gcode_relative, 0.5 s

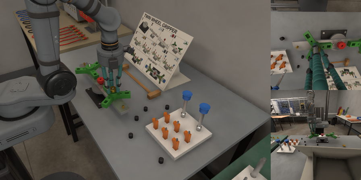R 411 -53 975, -1 3 -100, -66 75 3, 30. Base. Camera 106 -686 1523, 43 65 -63, 83 -56 0

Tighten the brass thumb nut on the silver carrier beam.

G91 G1 X0.0 Y0.0 Z0.0 A-0.2 B0.1 C-3.1 S17.8
